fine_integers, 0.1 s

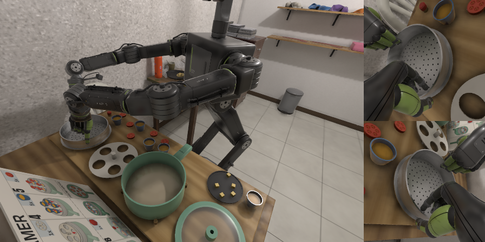R 624 -171 881, 19 -12 -97, -6 99 -14, 7, tips 15 31 124, 16 62 126, 6 44 74, -10 40 66, -21 39 60. L 611 18 883, 16 31 -94, -7 95 30, 7, tips 15 -31 124, 16 -62 126, 6 -44 75, -10 -40 66, -21 -39 60. Base. Camera 514 631 1378, -39 -71 -59, -90 43 8
62419,-17091,88124,-1143,29505,-1972,698,1504,3106,12429,1583,6236,12554,617,4372,7438,-986,4027,6633,-2145,3892,6001,61139,1845,88329,-631,29321,4665,683,1501,-3111,12429,1568,-6210,12569,619,-4376,7458,-967,-4022,6595,-2139,-3926,5966,0,0,0

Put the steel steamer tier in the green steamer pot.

62413,-17114,87926,-1146,29501,-1981,731,1514,3081,12434,1572,6279,12561,659,4358,7432,-994,4104,6605,-2106,3824,5957,61108,1832,88101,-634,29313,4634,695,1506,-3098,12465,1556,-6263,12578,613,-4356,7489,-1018,-4021,6602,-2116,-3919,6003,-22,6,1
